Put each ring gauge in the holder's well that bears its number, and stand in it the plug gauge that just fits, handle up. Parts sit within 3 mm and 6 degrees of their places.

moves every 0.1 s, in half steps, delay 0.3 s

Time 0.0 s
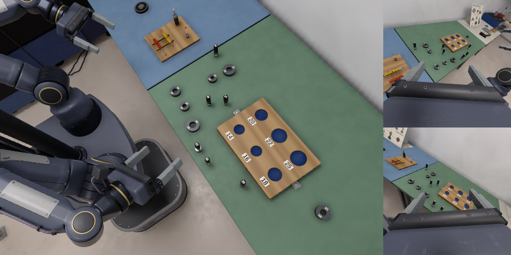C567 R459656296556538573581458459110e357612283 L409656393582549470478478405110e293620374

hold
B495500500
B482500500
B468500500
B463500500
B470500499
B484500499
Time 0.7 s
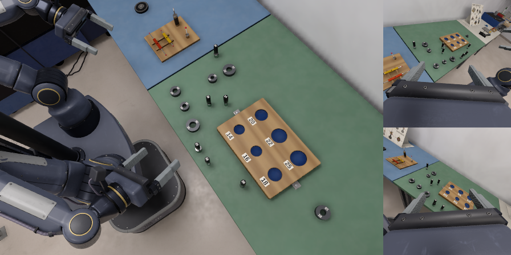C567 R454656292556539573581458460110e351612279 L404656390582550470478478405110e287620370

hold
hold
L503500501
hold
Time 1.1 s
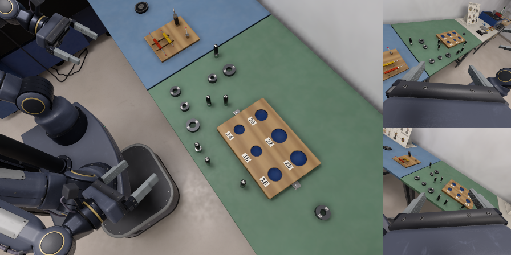C567 R446656287556538573581458459110e345612274 L396656385582549470478478405110e280620366

hold
hold
hold
hold
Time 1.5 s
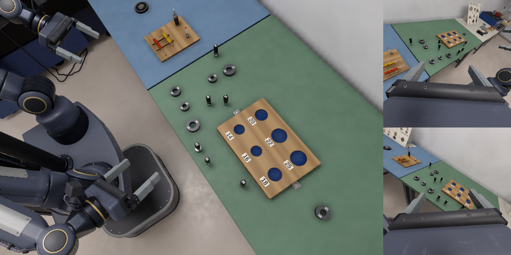C567 R446656287556538573581458459110e344612275 L397656385582549470478478405110e280620366

R507504503499502503500
R518510510499504506500
R530516516499506510500e520490482
R541524523500506512500e526486474
R550532532500510514500e535482470
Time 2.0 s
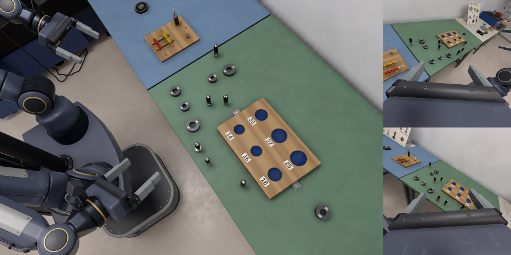C567 R448657288557540572581460458110e346611275 L397656385582549470478478405110e280620366

R553538542500512519500e542480470
R553544552499514520500e550480467
R551552560500516522500e559480466
R543552565500518522500e564480466
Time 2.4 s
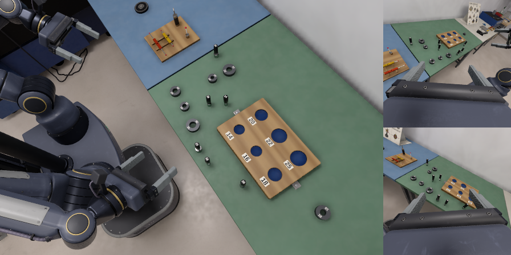C567 R458663295557546569582469453110e353608268 L397656385582549470478478405110e280620366

R532554570501518521500e567482468
R521556577500518519500e575486468
R509554576500518519500e577490471
R498548573501518516500e576492474
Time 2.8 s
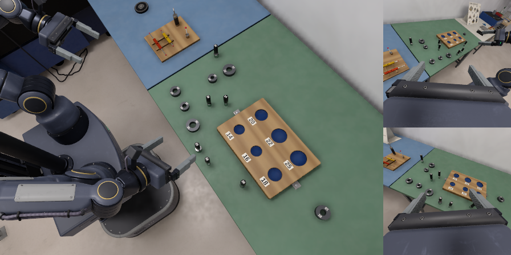C567 R467674309556555562580482443110e367603261 L397656385582549470478478405110e280620366

R488544570503518515500e577496479
R480538561503516512500e573500483
R473530554504514509500e568502487
R472522545503512508500e560502489
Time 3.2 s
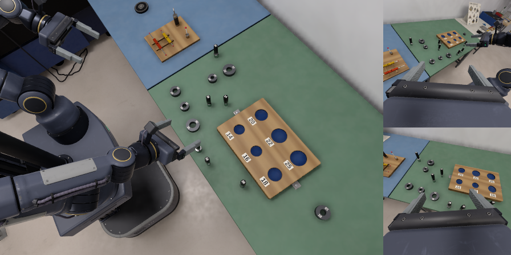C567 R467685324556562555574492433110e383602256 L397656385582549470478478405110e280620366

R472516535504510507500e552504495
R476514525503508505500e543504496
R482508519502506503500e531504499
R487504513501504502500e519504500
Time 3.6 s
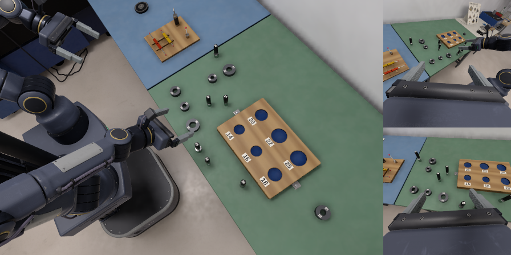C567 R462690333558564551568497427110e394602254 L397656385582549470478478405110e280620366

Re509502499
hold
hold
hold
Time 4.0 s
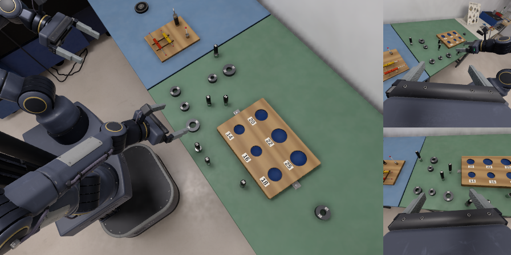C567 R459692337558564550565500424110e401603253 L397656385582549470478478405110e280620366

R505518504500500500460
R513540508500500500460
R520562516501500502460
R522574519500500500462
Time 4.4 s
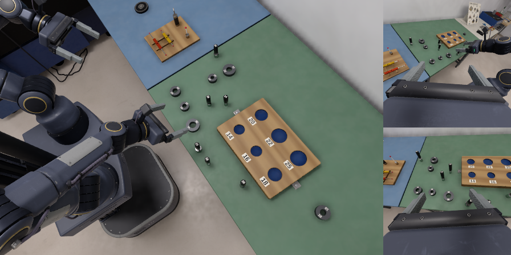C567 R459693337558564550565499424110e404603253 L397656385582549470478478405110e280620366

R523578521500500500500
R519570518
R514556515e594568520
R511540510
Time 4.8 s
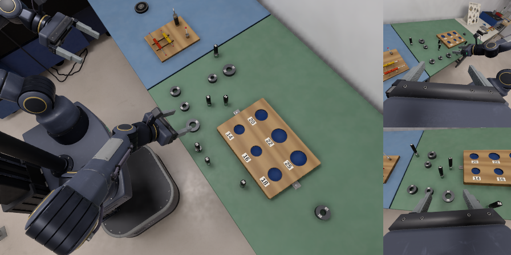C567 R464708341558565550565500424070e435615257 L397656385582549470478478405110e280620366

R505520504
hold
hold
hold
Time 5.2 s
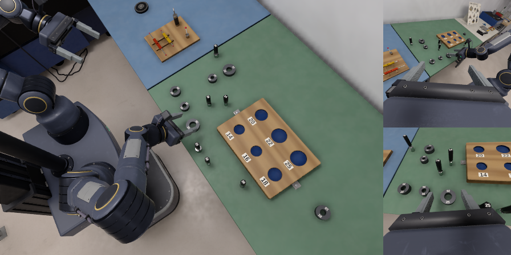C567 R467717344558564550565500424070e450626260 L397656385582549470478478405110e280620366

hold
hold
hold
R499498498
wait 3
R504514502
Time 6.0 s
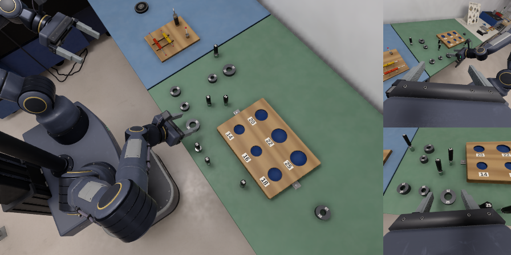C567 R466717344558564550565500424070e450626260 L397656385582549470478478405110e280620366

R509530506
R511540510
R512542511
R510534508
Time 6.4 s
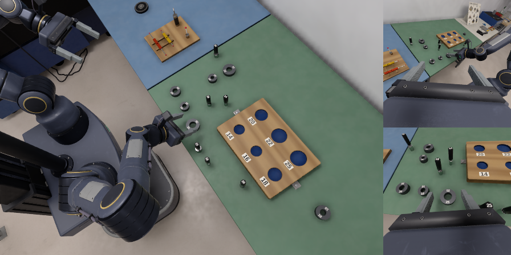C567 R467720344558564550565500424070e453629261 L397656385582549470478478405110e280620366

R506524506500500500460
R502510503500500500460
R500504500500500500460
R499500498
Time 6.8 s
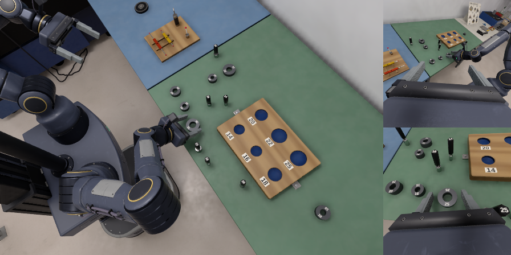C567 R470727346558565550565500424070e460637264 L397656385582549470478478405110e280620366

R499498498500500500460
R497498499500500500490
R497498499500500500490
R497498499500500500490
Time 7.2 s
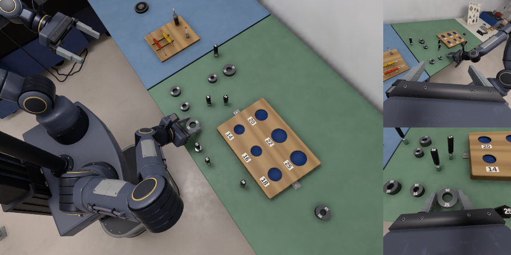C567 R470728346558565550565500424052e460638264 L397656385582549470478478405110e280620366

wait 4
R502480499
R508460495502502499500
R527446487502506499500
R548444478500508500500
R571450470500512500500
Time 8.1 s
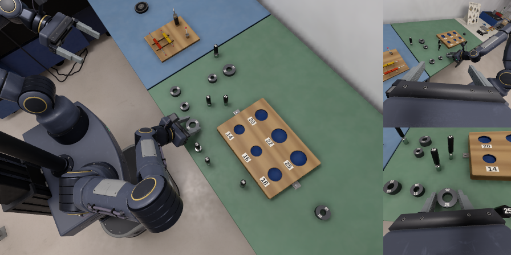C567 R470726346558565550565500424052e457634263 L397656385582549470478478405110e280620366

R587460465502516499500
R598470460501518497500
R599480457499518498500
R599486457500520500500
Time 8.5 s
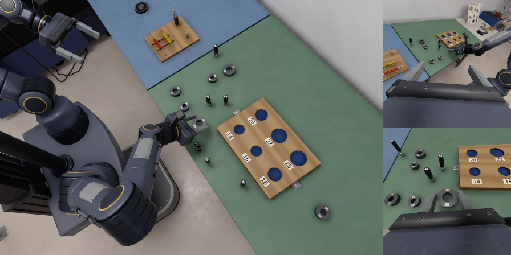C567 R480716342561565546561500421052e449625258 L397656385582549470478478405110e280620366

R599490457500522500500
R600494456499522498500
R599496457499520498500
R597496458502520499500
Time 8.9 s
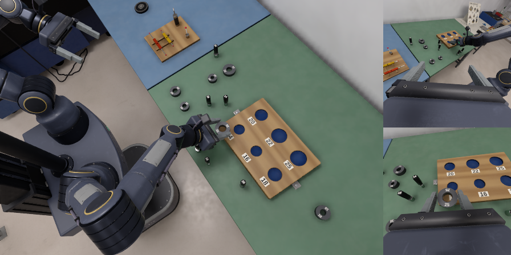C567 R501712334566564538549500413052e445623255 L397656385582549470478478405110e280620366

R595498459502520499500e525524505
R586500463499518498500e527526504
R570500468499514498500
R554500477500510500500
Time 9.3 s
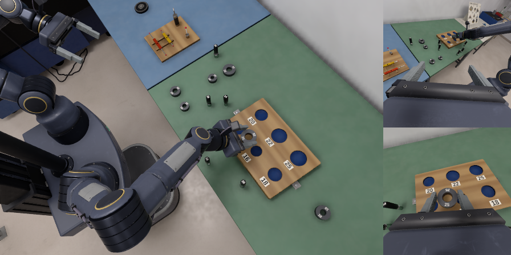C567 R525711323572564526533500406052e450627256 L397656385582549470478478405110e280620366

R535500484500506500500
R518498491
hold
hold
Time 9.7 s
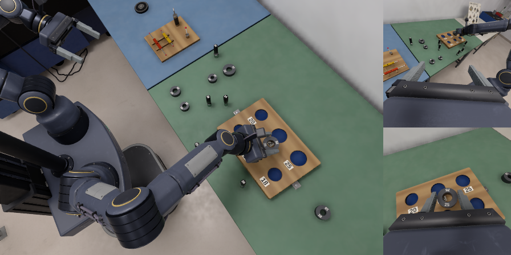C567 R539712318574565519525500403052e453630257 L397656385582549470478478405110e280620366

hold
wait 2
R497496499
R496496501
hold
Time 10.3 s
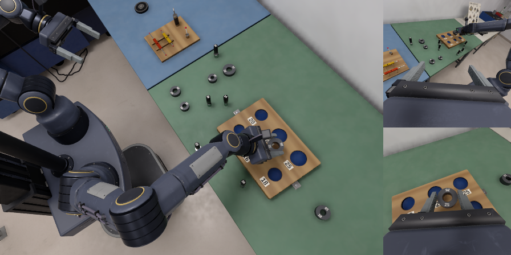C567 R541712317574564518524500403052e454631258 L397656385582549470478478405110e280620366

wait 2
R516498492500502500500
R535502484499504503500
R552508478499504506500
R565510475500506507500
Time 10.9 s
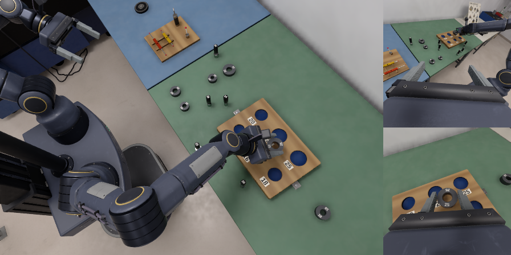C567 R541712317574564518524500403052e454631258 L397656385582549470478478405110e280620366

R565516472498506508500
R556522476499506506500
R537524483499504503500
R520524490
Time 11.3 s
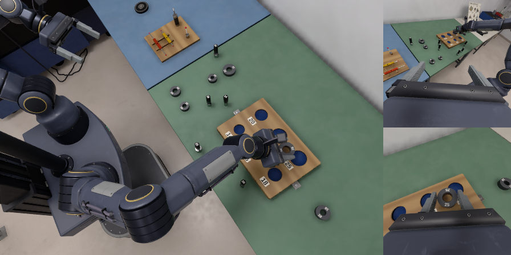C567 R552714313572568515521500402052e458636260 L397656385582549470478478405110e280620366

R507518496
R502514499
R500510500
R500506500499500496500
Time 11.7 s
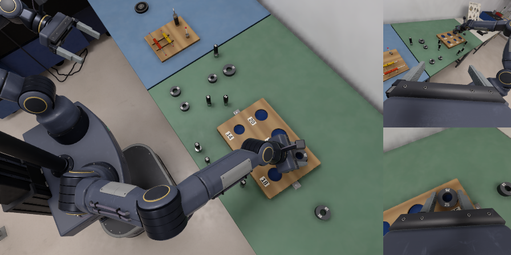C567 R561720309570570513518500402052e463643260 L397656385582549470478478405110e280620366

R501502497502502489500
R496500501503500486500
R496500501
R496500501501500497500
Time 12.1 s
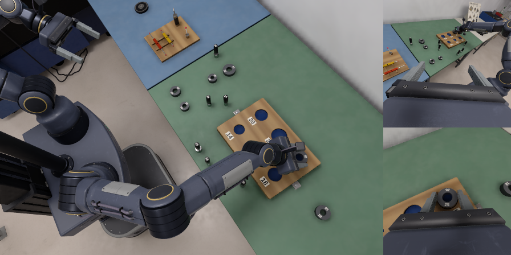C567 R562723309571569513518500402052e464645261 L397656385582549470478478405110e280620366

hold
hold
R497498499500500500511
hold
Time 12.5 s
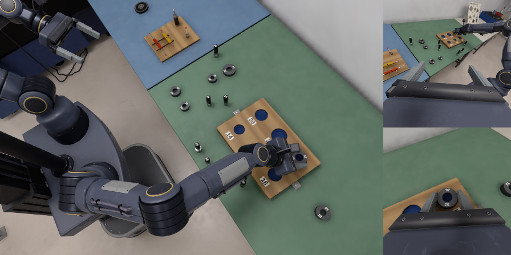C567 R562724309575565513518500402052e463644262 L397656385582549470478478405110e280620366

hold
hold
R497496499
R498480497
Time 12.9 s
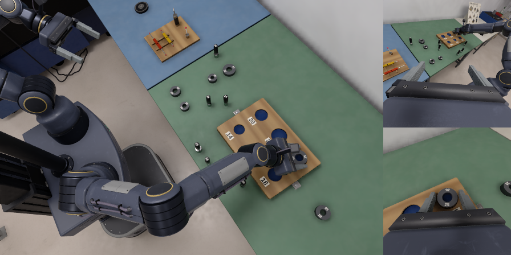C567 R561724309575564513517500402063e463644262 L397656385582549470478478405110e280620366

R500464488
R503456465501506497500
R509460437501510497497
R513474410501514497500
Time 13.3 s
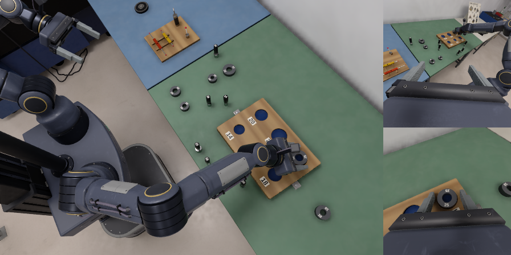C567 R561721308575564513517500402063e463643262 L397656385582549470478478405110e280620366

R517484394499520496500
R518492388499522496500
R516496389499520496500
R514500400499516496500
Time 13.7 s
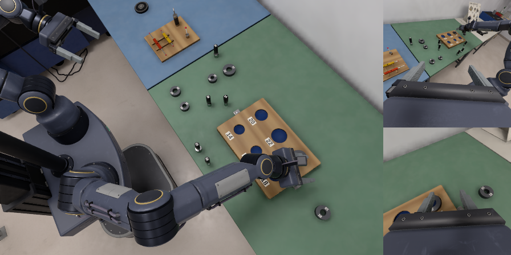C567 R564714291578563506507500400060e459638256 L397656385582549470478478405110e280620366

R515504416501514497500
R512510442
R510512460499504498500
R503506483
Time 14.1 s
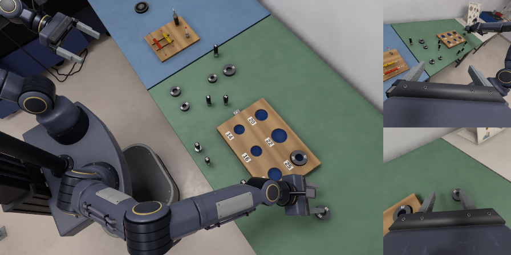C567 R568715270579561496495500400060e457639251 L397656385582549470478478405110e280620366

R501500494
hold
hold
R503512501
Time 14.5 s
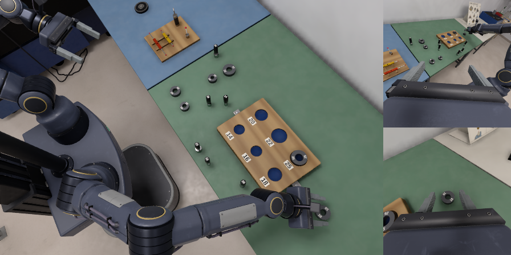C567 R569717264580560494493500400060e458641250 L397656385582549470478478405110e280620366

R510528501
R514540500
R516542499
R512534500
R509522499502500499460
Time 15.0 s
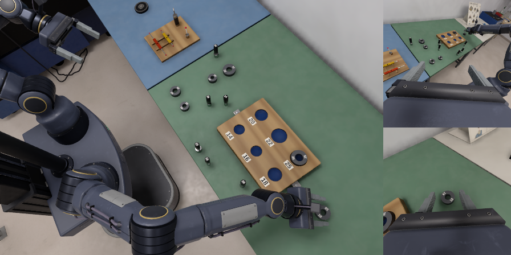C567 R571720264580560494493500400060e460643250 L397656385582549470478478405110e280620366

R503508498502500499460
R499502498500500500460
hold
R498496501500500500460
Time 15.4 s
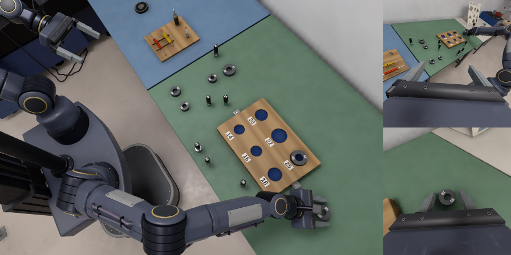C567 R574728264580560494493500400060e463650251 L397656385582549470478478405110e280620366

R498498501500500500490
R498498501500500500490
R497498499500500500490
hold
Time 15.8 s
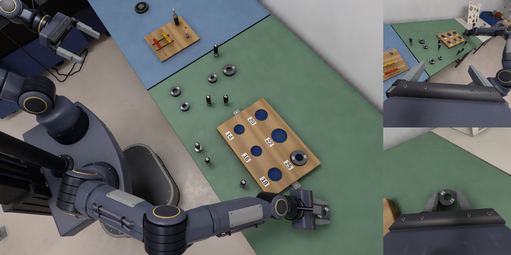C567 R574728264580560494493500400045e463650251 L397656385582549470478478405110e280620366

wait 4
R495476503
R492454505
R480434518499502498500
R463432531
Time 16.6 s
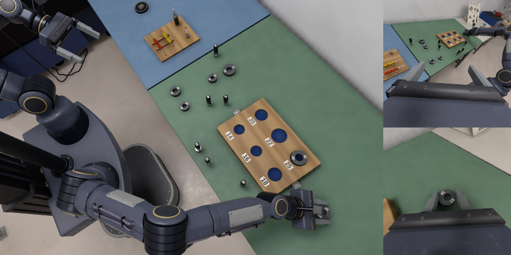C567 R574728264580560494493500400045e463650251 L397656385582549470478478405110e280620366

R442444550500504500500
R426460565500504500500
R417478574500504500500
R417492574500504500500
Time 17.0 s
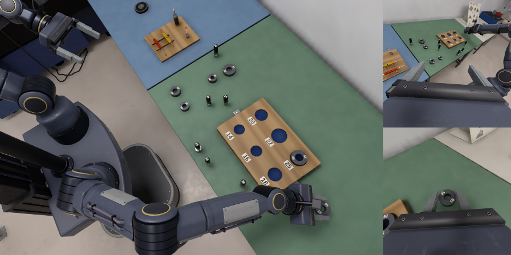C567 R570717267580560493492500400045e459641252 L397656385582549470478478405110e280620366

R422502570500504500500
R432508561500504500500
R449512546
R466512529
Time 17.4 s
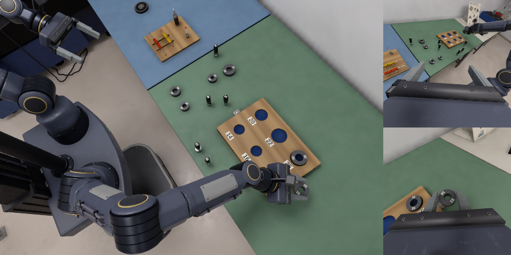C567 R554712282579560491489500401045e453631255 L397656385582549470478478405110e280620366

R483508514
hold
hold
hold
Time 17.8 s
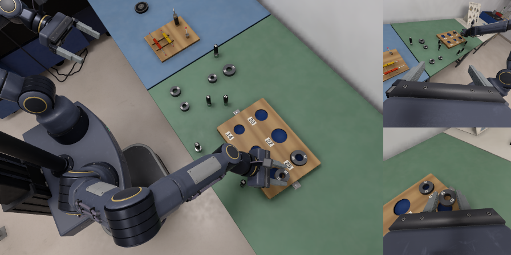C567 R543714292579560489487500401045e452629258 L397656385582549470478478405110e280620366

R490510507503500508500
R484522513504500517500
R486526512502500513500
R490524507500500507500
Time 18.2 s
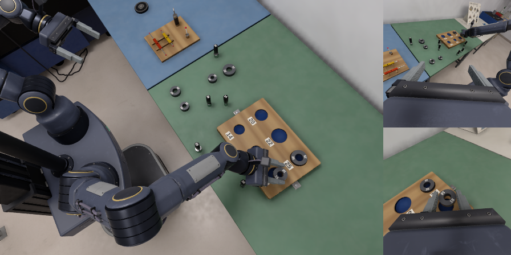C567 R542715293579561490487500401045e452629258 L397656385582549470478478405110e280620366

R494518502
R498512501
R502508499
R502506499499500496500
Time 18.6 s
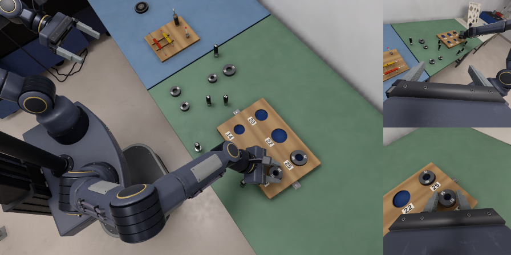C567 R540721295573567490487500401045e454630259 L397656385582549470478478405110e280620366

R499504498500500488500e509514492
R494504499498500482500
R494502499498500487500
hold
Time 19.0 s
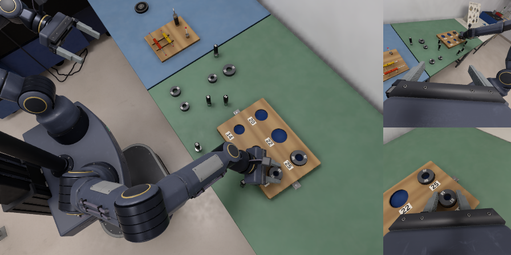C567 R541723295575566490487500401045e455632259 L397656385582549470478478405110e280620366

hold
R497498499500500500511
hold
hold
hold
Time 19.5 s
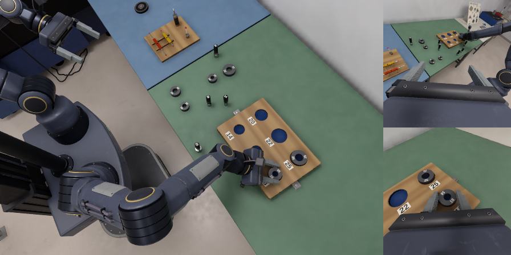C567 R540724295579560490487500401045e456634258 L397656385582549470478478405110e280620366

R497496499
R488482503500498500500
R476468511500496500500
R455462527500492500500
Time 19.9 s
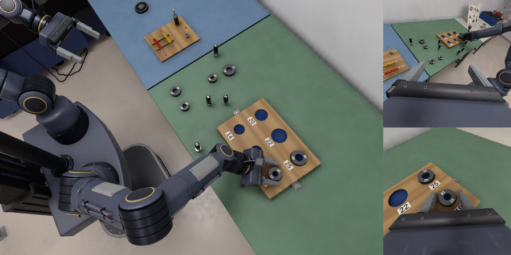C567 R540724295579560490487500401056e456634258 L397656385582549470478478405110e280620366

R438464540500486500500
R425470556498478501500
R417478566499472503500
R413484571499468503500
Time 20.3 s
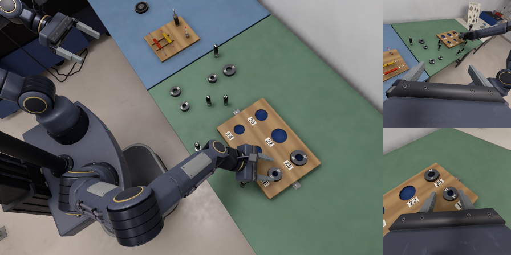C567 R534718299580560493492500400056e453630258 L397656385582549470478478405110e280620366

R413488571501466502500
R413492576501464502500
R414496573499464503500
R417498571498464501500
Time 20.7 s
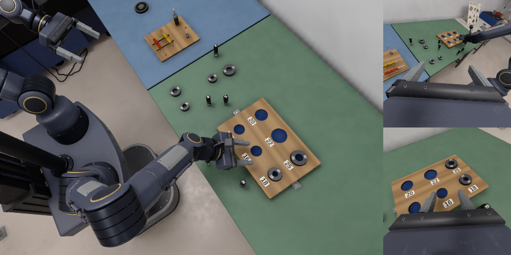C567 R516713313579561510513499401056e446622258 L397656385582549470478478405110e280620366

R417498571498462501500
R416500572499462503500
R413500576499462503500
R414502573499464503500
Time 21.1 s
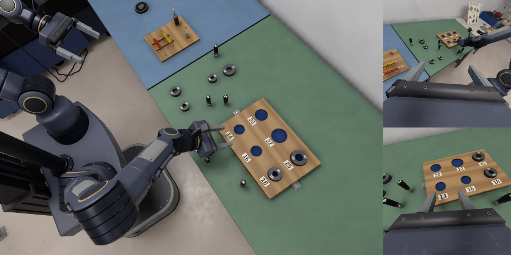C567 R498713328573562529538499408056e443619259 L397656385582549470478478405110e280620366

R411502575499464503500
R412504574501468502500
R414504573501472502500
R424506566501476502500
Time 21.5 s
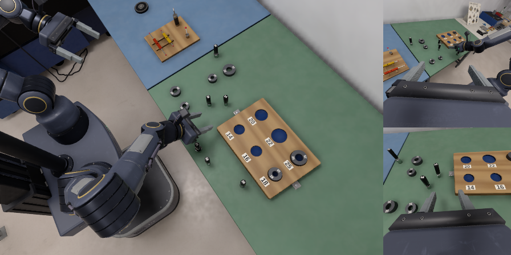C567 R480713344561564547562499421056e443619262 L397656385582549470478478405110e280620366

R436508556500482500500
R457512540500488500500
R473514527
R489508512500498500500
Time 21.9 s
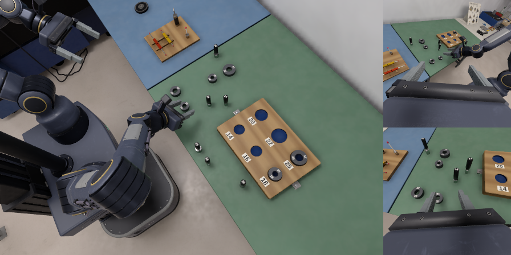C567 R463714359550564558576500435056e447621270 L397656385582549470478478405110e280620366

R495502503
hold
hold
hold
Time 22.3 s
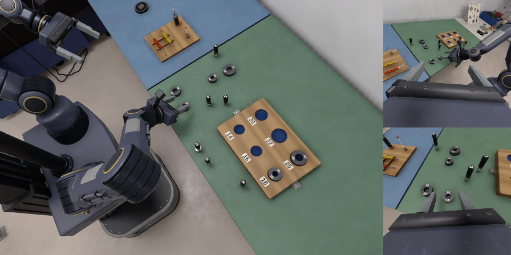C567 R458717364548564560578500438056e451624277 L397656385582549470478478405110e280620366

hold
R501498497
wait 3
R502514503
R508530509
R510542512
